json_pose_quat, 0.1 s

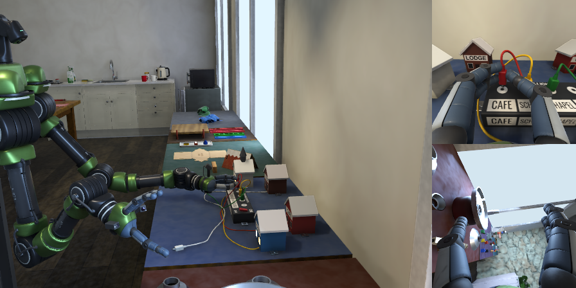R 456 -595 222, 70 -70 12, -8 8 99, 126, tips 0 -75 146, 12 74 147, -12 74 147. L 846 15 81, 98 -19 -1, -19 -98 -8, 6, tips 0 10 145, 12 -11 146, -12 -14 147. Camera 369 -1472 622, 25 94 -23, 96 -26 -2
{"right": {"position": [0.456, -0.595, 0.222], "rotation": [0.690, 0.614, 0.254, 0.287], "gripper": 0.126, "thumb": [0.000, -0.075, 0.146], "index": [0.012, 0.074, 0.147], "middle": [-0.012, 0.074, 0.147]}, "left": {"position": [0.846, 0.015, 0.081], "rotation": [0.040, 0.705, -0.094, 0.702], "gripper": 0.006, "thumb": [0.000, 0.010, 0.145], "index": [0.012, -0.011, 0.146], "middle": [-0.012, -0.014, 0.147]}}

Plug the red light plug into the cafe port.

{"left": {"position": [0.850, 0.016, 0.082], "rotation": [0.038, 0.695, -0.093, 0.712], "gripper": 0.000, "thumb": [0.000, -0.011, 0.132], "index": [0.012, 0.006, 0.138], "middle": [-0.012, 0.006, 0.139]}}
